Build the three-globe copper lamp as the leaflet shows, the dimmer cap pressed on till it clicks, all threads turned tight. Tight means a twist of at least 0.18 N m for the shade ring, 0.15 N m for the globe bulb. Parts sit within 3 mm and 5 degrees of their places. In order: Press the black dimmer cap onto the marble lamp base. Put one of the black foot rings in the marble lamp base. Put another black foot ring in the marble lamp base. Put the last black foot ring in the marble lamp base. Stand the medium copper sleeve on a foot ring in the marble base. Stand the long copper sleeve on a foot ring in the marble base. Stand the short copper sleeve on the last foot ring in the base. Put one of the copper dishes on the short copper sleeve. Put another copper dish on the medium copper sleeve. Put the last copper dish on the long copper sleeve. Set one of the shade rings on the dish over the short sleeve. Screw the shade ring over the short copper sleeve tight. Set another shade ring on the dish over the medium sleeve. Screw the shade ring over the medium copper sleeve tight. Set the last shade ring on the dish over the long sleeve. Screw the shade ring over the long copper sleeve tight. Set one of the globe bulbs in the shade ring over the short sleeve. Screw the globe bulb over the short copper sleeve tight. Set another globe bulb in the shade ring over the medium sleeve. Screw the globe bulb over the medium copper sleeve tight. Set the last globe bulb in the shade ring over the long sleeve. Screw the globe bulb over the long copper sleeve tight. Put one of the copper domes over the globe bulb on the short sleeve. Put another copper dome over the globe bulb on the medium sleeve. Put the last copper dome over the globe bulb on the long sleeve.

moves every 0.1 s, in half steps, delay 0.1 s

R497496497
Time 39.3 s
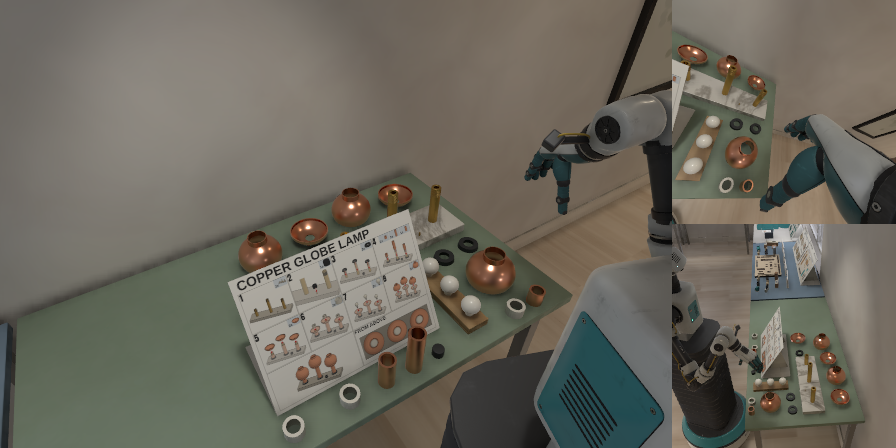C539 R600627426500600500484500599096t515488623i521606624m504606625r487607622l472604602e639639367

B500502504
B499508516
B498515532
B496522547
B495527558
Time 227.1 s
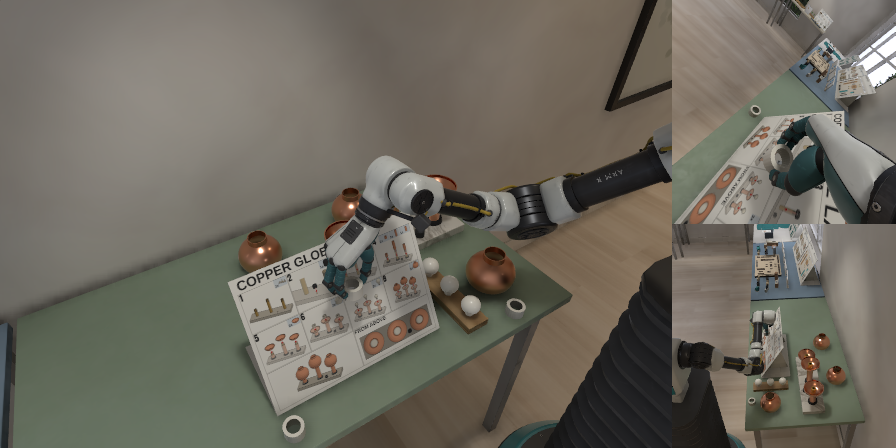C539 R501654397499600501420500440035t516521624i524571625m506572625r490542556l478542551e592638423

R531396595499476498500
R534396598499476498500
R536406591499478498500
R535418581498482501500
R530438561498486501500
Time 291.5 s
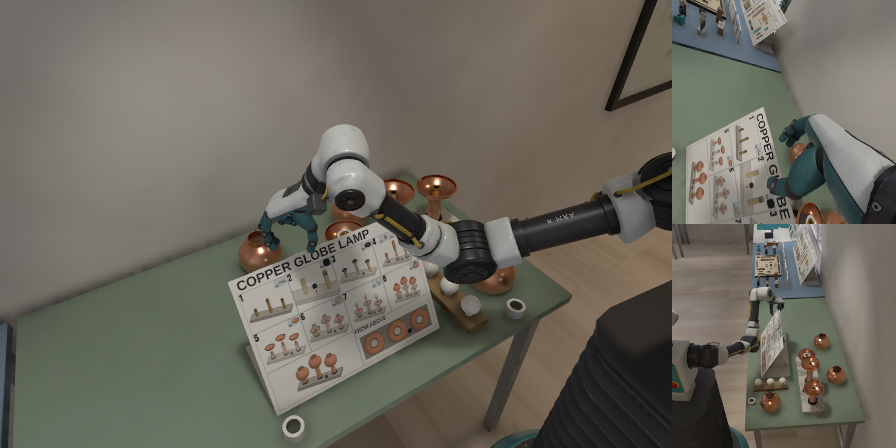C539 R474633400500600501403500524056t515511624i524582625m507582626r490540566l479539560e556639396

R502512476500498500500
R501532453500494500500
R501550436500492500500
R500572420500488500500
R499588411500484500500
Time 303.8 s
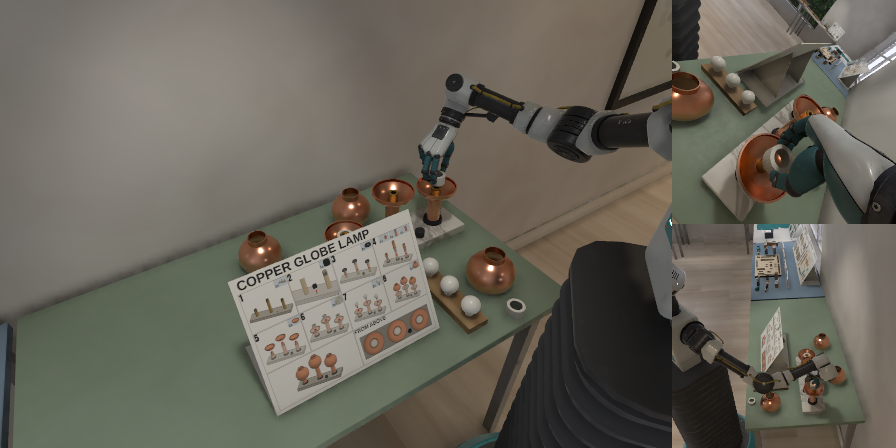C539 R563666502500600500430500429035t515520624i524571625m506570626r490543556l478541551e625614458

hold
hold
hold
R501504498500498500500t502522494i498488497m500489496
R503512499t502523494
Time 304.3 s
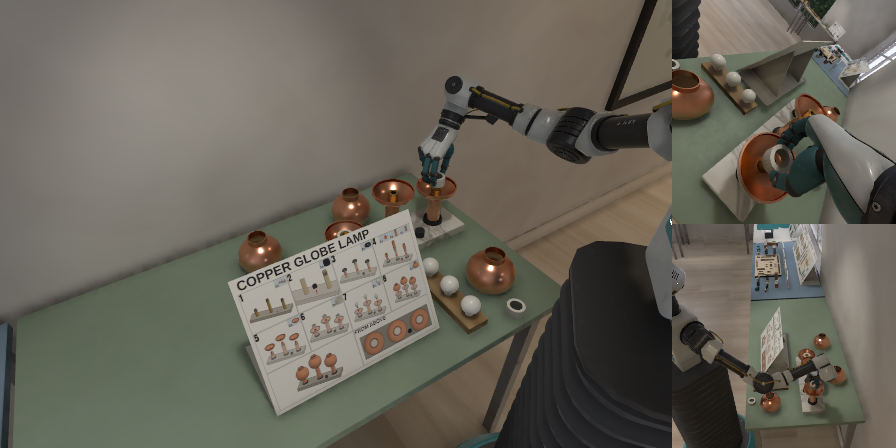C539 R563666502500600500430500429035t515520624i524571625m506570626r490543556l478541551e625615458

R501518498500496500500
R502518496500494500500
R500518496500492500500
R500518496500492500500
R502516496501492498500
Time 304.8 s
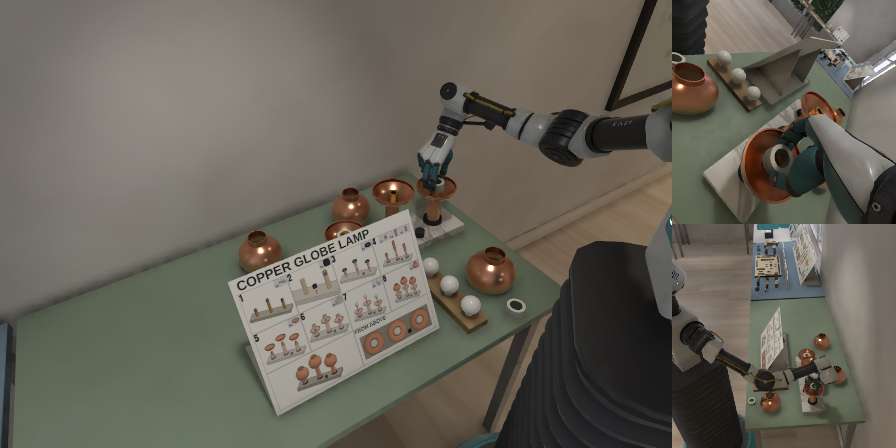C539 R563672502500600500433500426035t515520624i523571625m506570626r490543556l478541551e621615457

R500514496
R502508496502496501500
R500500496
R500500496500500500500
hold
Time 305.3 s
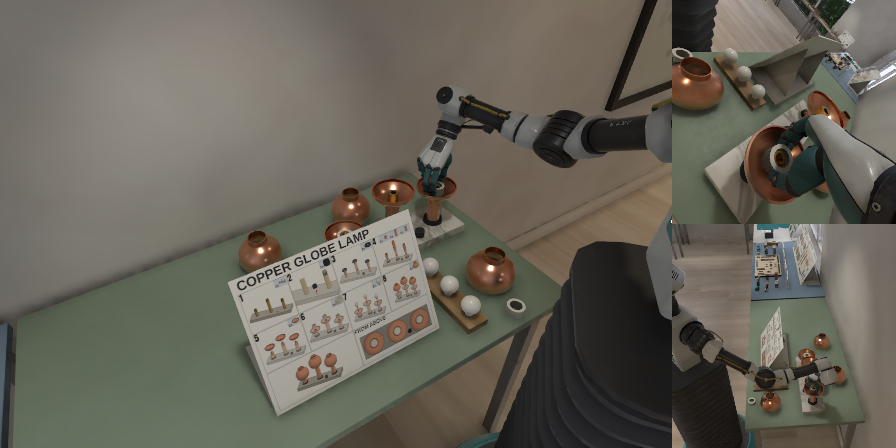C539 R563674502500600500436500423035t515520624i523571625m507569625r490543556l478541551e617615456

hold
hold
R502500496502524501500
R502500496502550501500
R504500497500574500500
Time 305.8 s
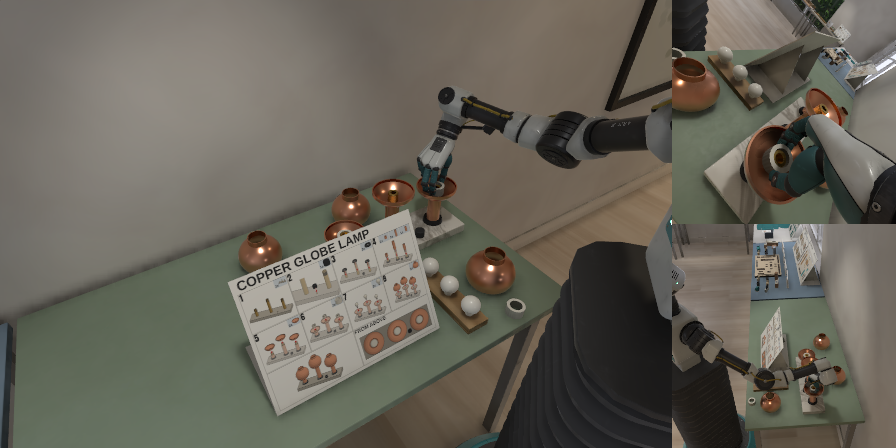C539 R563674502500600501429501429035t516520624i523571625m507569625r490543556l478541551e619616456

R504500497500586500500
R502500496500592500500
R502500496500588500500
R501500498499582502500
R499500497499576502500
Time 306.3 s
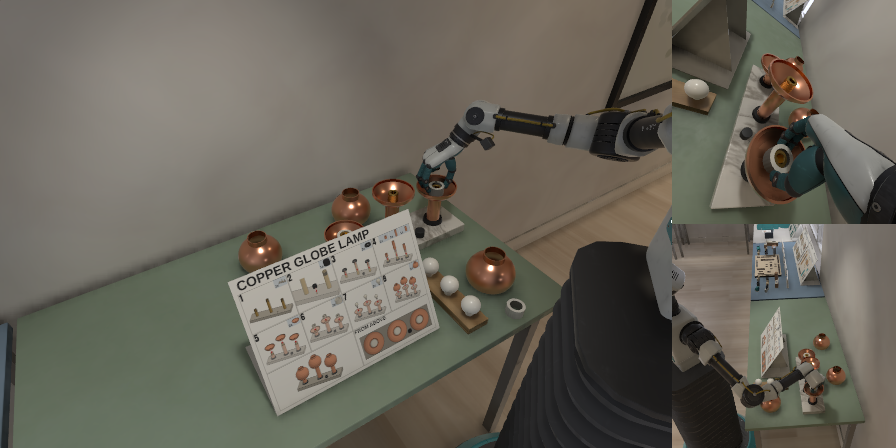C539 R563674502501600500400501492035t515520624i523571625m507570625r490543556l478541551e646616456

R499500497500576500500
R499500497500576500500
R499500497502578501500
R499500497502582501500
R499500497500594500500
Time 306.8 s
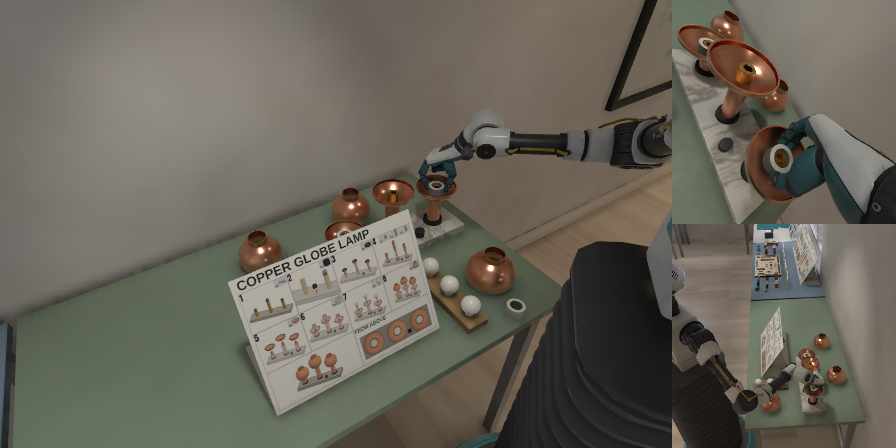C539 R564674502500600500415500553035t515520624i523570625m507570625r490543556l478541551e655619452

R501500498500608500500
R501500498500620500500
R501500498501628498500
R501500498501632498500
R501500498501634498500
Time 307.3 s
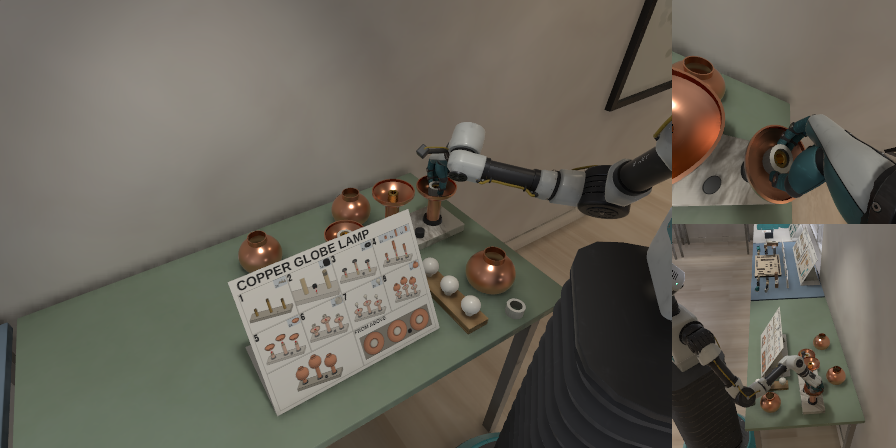C539 R564674502499600499494500600035t515520624i523570625m507569625r490543556l478541551e638638437

R501500498501636498500
R499500497501630498500
R500500496501610498500
R500498496499580497500t503520496i499492498m500492498
R502498496499544497500t502507499i500497499m500497499
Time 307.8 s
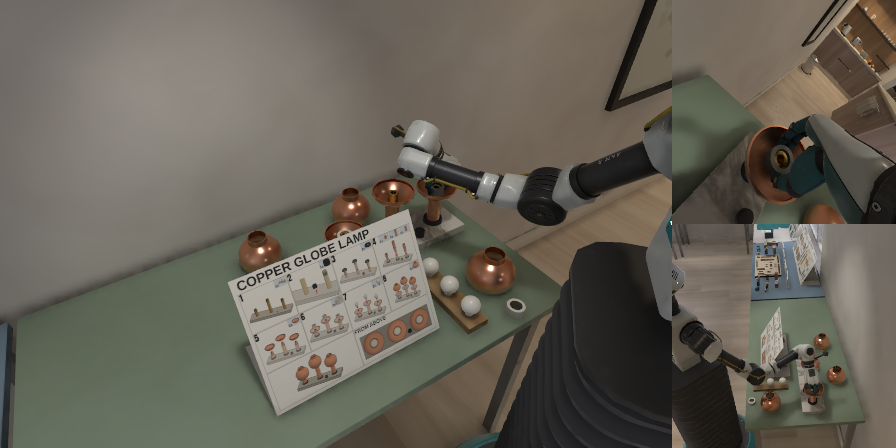C539 R564675502499600500582500557035t513520624i523570625m506569625r490543556l478541551e604635432

R501498498501514498500t501499500i500501500m500501500
R501498498502482501500t501497500i500503500m500502500
R501496498500456500500t501495500i500504500m500504500
R501494498500420500500t501495500i500506500m500507500r500499502l500499503
R500492500500390500500t501498500m500507499r500498506
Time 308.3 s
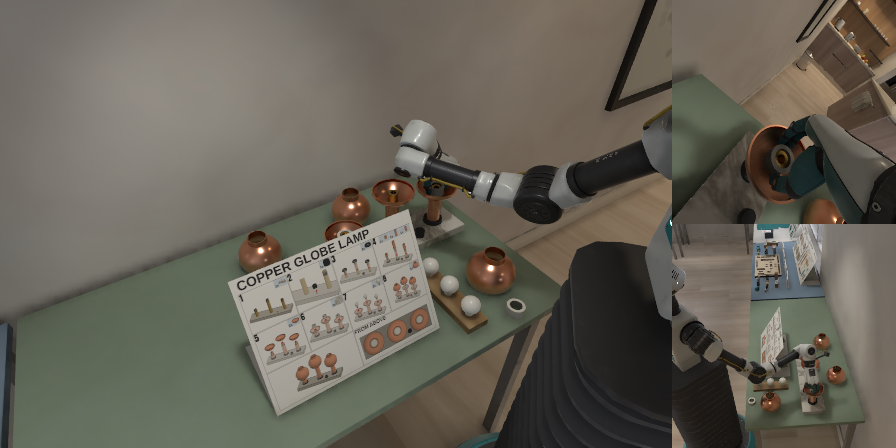C539 R564675502500600500578500562043t514516624i523574625m506573625r490543556l478541551e602634432

R503494499499374502500t501501500m500503500r500498504l501498504
R501492498501370503500r500497504l501499504
R499494497501368503500r500498504l501499504
R497494496502368501500l500500504
R497496496499372502500l500500502
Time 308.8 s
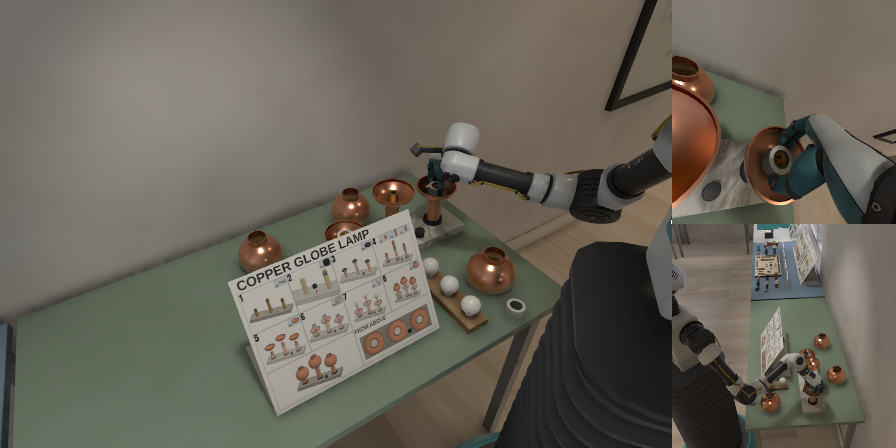C539 R564674503501600500483500599047t515515624i523578625m506578625r490539563l479539558e633639435

R498496495499380502500r500501501l500500501
R497494496499394502500r500501501
R497494496499410502500r500501501
R496494498496422503500r500500501
R499496497497426501500r500500501
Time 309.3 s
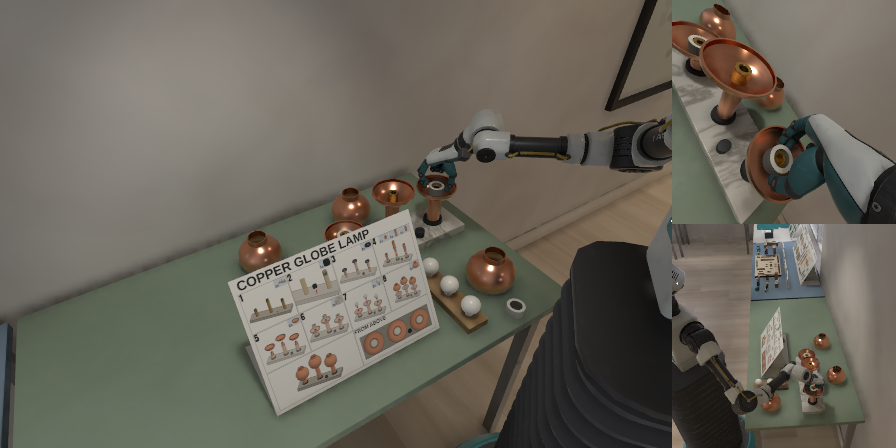C539 R564674502501600501412501547047t515516624i523578625m506578625r490540565l479539559e655620451

R500496500499426502500
R500496500499426502500
R498494499499426502500
R497496496500420500500
R500496496500412500500
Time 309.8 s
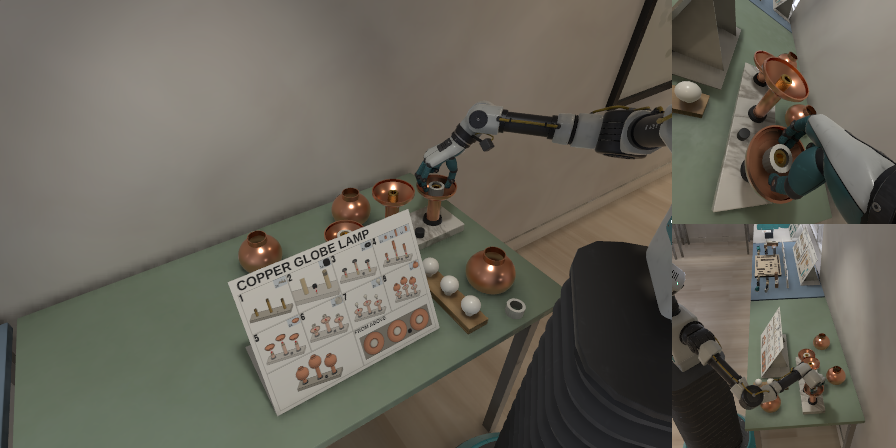C539 R564674502500600500401500486047t515516624i523578625m506578625r490540566l479539559e649614456

R498496495500408500500t500502500i500498500m500498500
R498496495500414500500t500505500i500495500m500495500
R498496495498428499500m500495500
R501496494499452497500t500504500i500496500m500495500
Rt500499500i500496500m500495500
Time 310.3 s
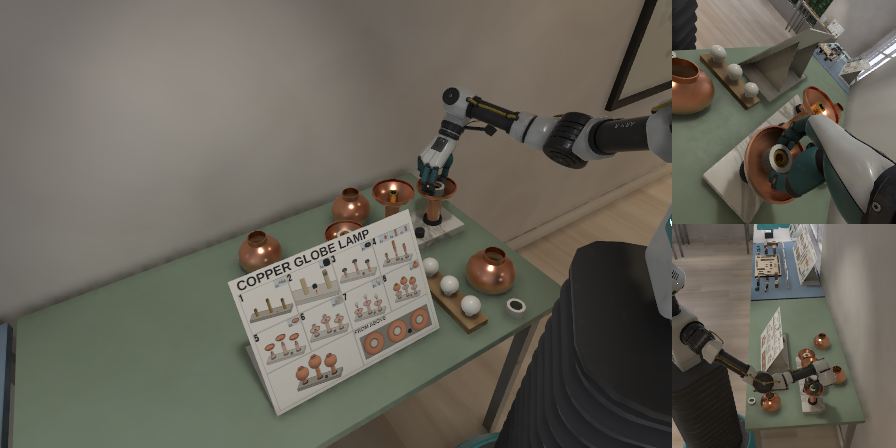C539 R563674502499600500432499427040t515518624i523573625m506573625r490540566l479539559e623617456

R502496496501512498500i500496500m500495500
R504496497501540498500i500496500m500495500
R504496500503564499500i500501500m500499500
R504498500503582499500t501511499i500497499m500496498r500500499l500500499
R504498500500592500500t502519497i499492498m499492496r500500497l501500497
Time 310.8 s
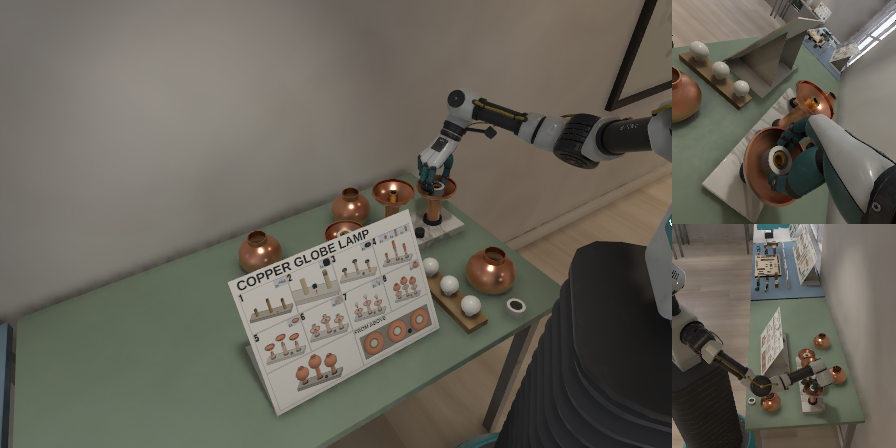C539 R563674502500600500416501446039t515516624i524571625m506570626r490540566l479539559e629618456

R503498499500590500500t502523495i499488497m499488495
R503496499500582500500t503521495r500500497l501501497
R501496498502578501500t503521495i498487497m500487496r500500497l501500498
R501496498502576501500r500500497l500500498
R502496496502576501500r500500497l500500498
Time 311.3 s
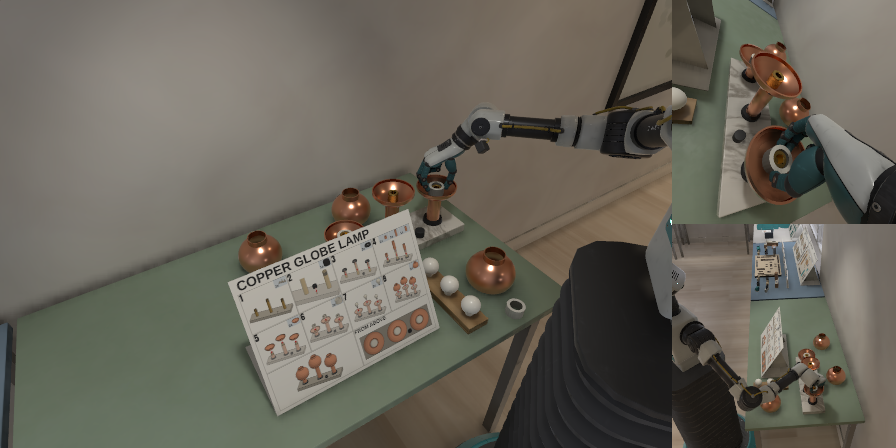C539 R563674502501600500401501513035t515520624i524570625m506569625r490540561l479539555e651614456

R502496496502576501500
R501496498502578501500r500501497l500501498
R501498498502590501500
R501496498501606498500
R501498498501620498500t503522495r499501499l500501499
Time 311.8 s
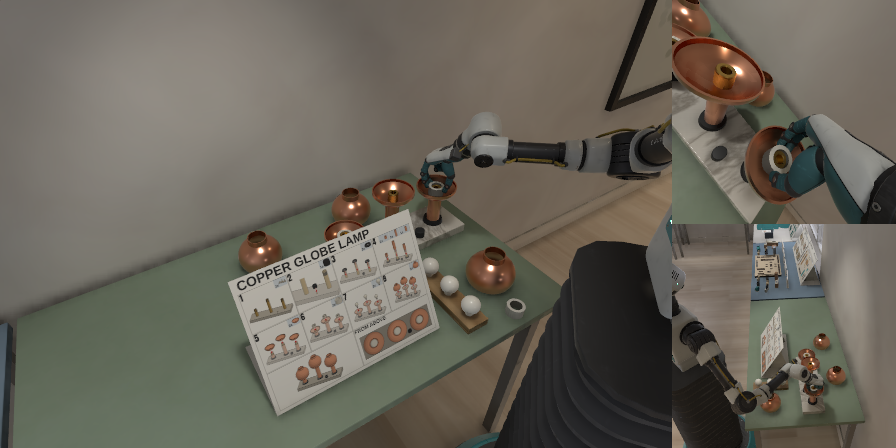C539 R564674502500600500432500573035t515520624i524570625m506569625r490540557l479540552e654623449

R501498498501628498500
R501496498503632499500
R501496498501634498500r500502499l500501499
R500498496501634498500
R500498496502632496500
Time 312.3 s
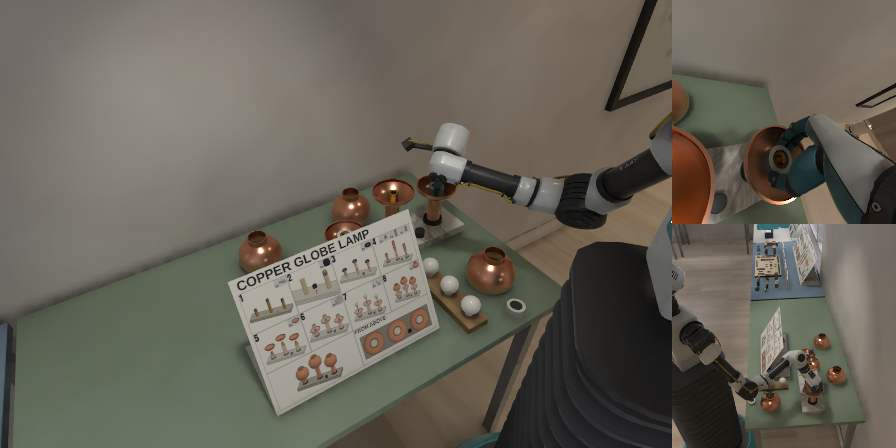C539 R564674503499600499532501595035t516519624i523569625m506568625r490542556l478542551e625640433

R500496496502616496500
R499496497502590496500t502522495i499489497m500489496
R499496497501556498500t501510498i499495499m500495498
Rt501500500i500501500m500499500
R499494497500492500500t501497500i500502500m500502500
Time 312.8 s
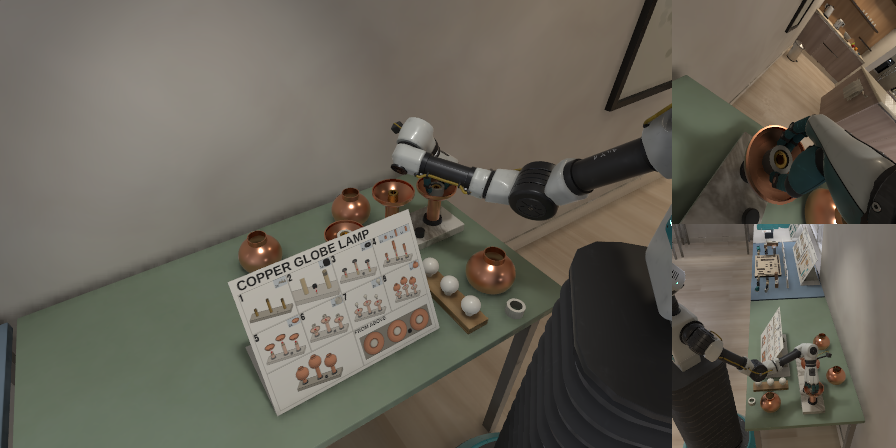C539 R564674502500600500589500546036t514519624i524570625m506569625r490543556l478542551e600632433

R499494497500464500500t501496500i500504500m500504500
R500494500502430501500t501495500i500506500m500508499r500499502l500499502
R500496500502398501500t500498500i500506500m500508499r500497504l500499503
R503496499502376501500t500501500i500503500m501505500r500498506l501498505
R501496498500368500500m501501500r500499504l500499503
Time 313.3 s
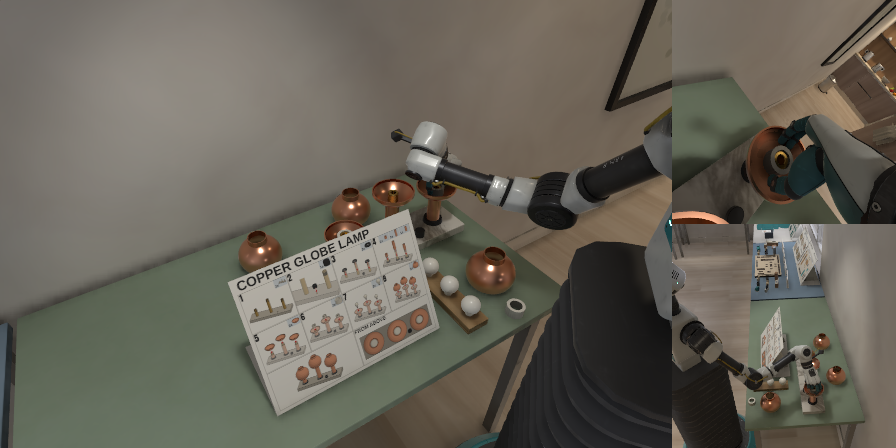C539 R564674502500600500553500585049t515514624i524578625m506579625r490541559l478541553e610638432

R501494498500368500500m500499500l501498503
R499496497500368500500m500499500r500500502l501498503
R497496496499372502500r500500502l501499503
R497496496499380502500r500500502
R497494496498388504500r500500502
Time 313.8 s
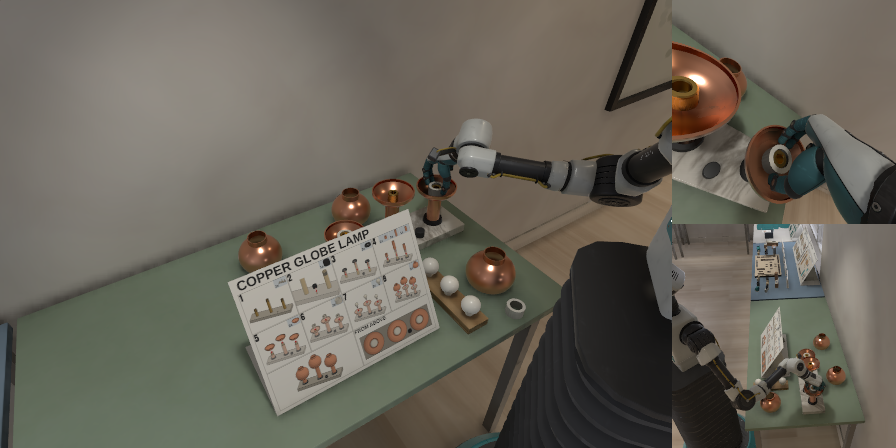C539 R564674502502600500449501586047t515516624i524578625m506578625r490540564l479539558e644634441

R497494496498406504500r500500502l500500501
R498496499498420504500
R500496500499428502500
R500496500499428502500
R500496500500426500500
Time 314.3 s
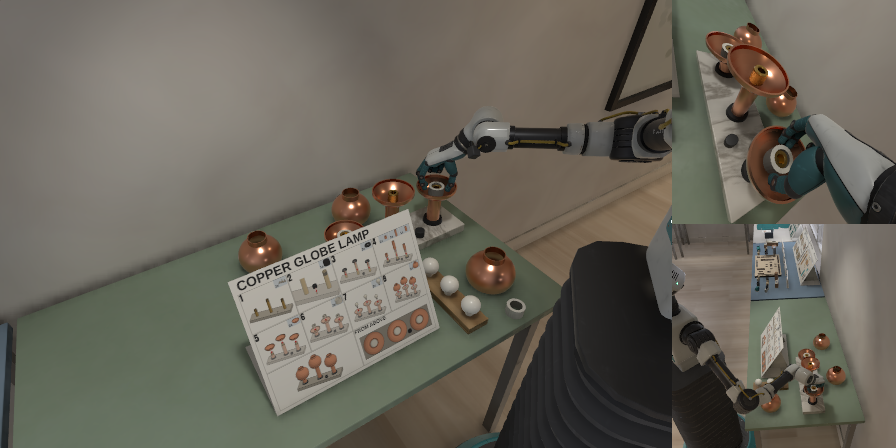C539 R563674502501600501404501527047t515516624i524578625m506578625r490540566l479539560e655616454

R498496499500426500500
R499496497498422499500
R499496497497416501500
R499496497499408502500
R498496495500412500500t500505500i500495500m500495500
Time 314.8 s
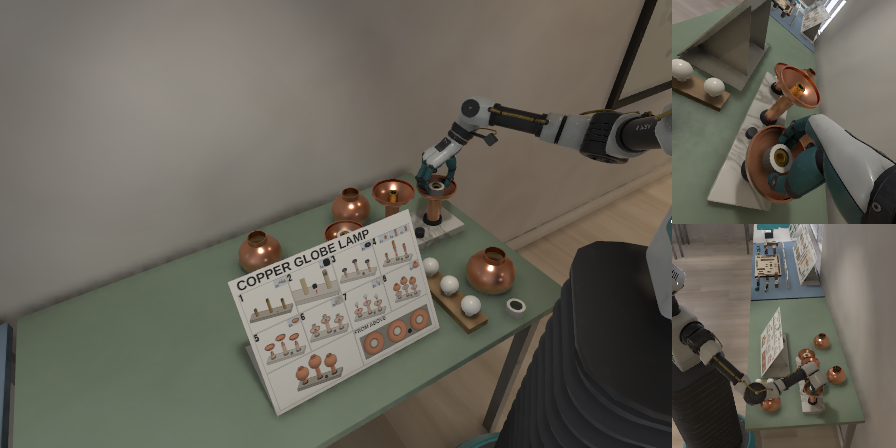C539 R564674502500600500407500462047t515516624i524578625m506578625r490540566l479539560e642616456

R498496495500422500500
R499494493501444498500i500495500m500495500
R501494494501472498500t499499500i500495500m500495500
Ri500495500m500495500
Ri500495500m500495500
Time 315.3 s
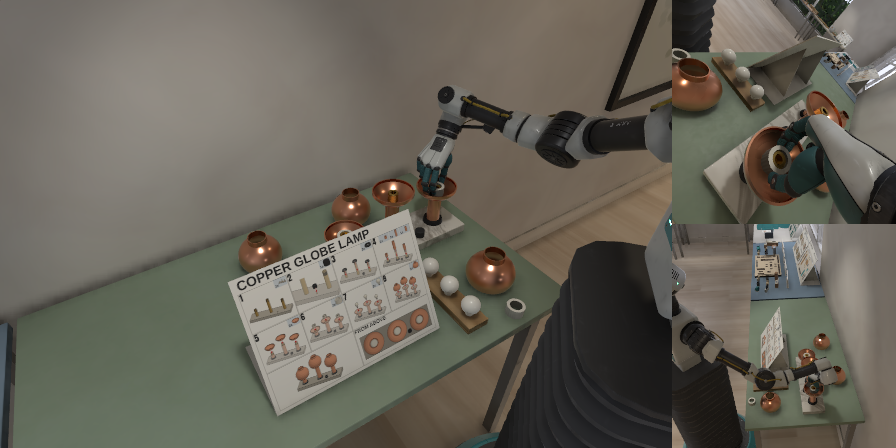C539 R563674502500600500435500424039t516517624i524571625m506571625r490540566l479539560e619616456

Ri500501500m500495500
Rt500506499i500498499m500499499
R504496497500500500500t501515498i499494499m500496498r500500498l500501498
Rt501522496i499490498m499492497r500500497l501500497
Rt501517497i499492498m499493497r500500497l501501497
R502496496t501517497i499490498m500491497r500500497l501501497
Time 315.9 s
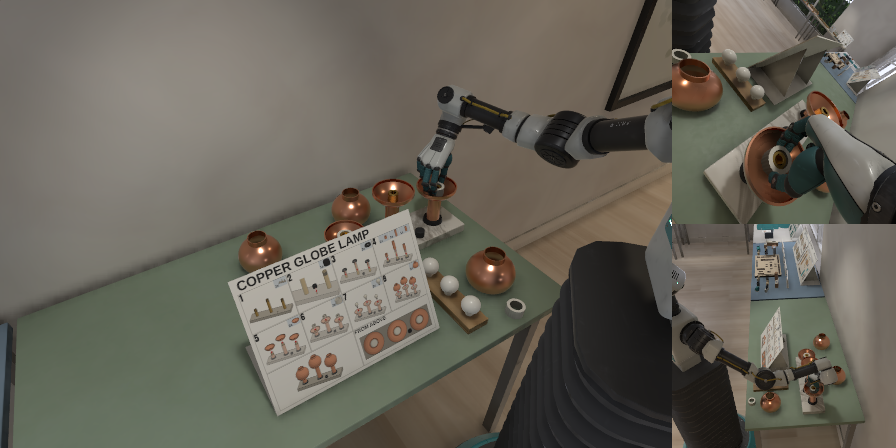C539 R563674502500600500435500424036t515519624i524570625m506569625r490540564l479539558e618616456

Rr500500497
R502496496501510498500t501518497r500500497l500500498
R504496497501532498500r500500497l500500498
R503498499500558500500t502519496i498490497m499491497l500500498
R504498500502578501500t502521495i498489497m499489497r500501497l500501498
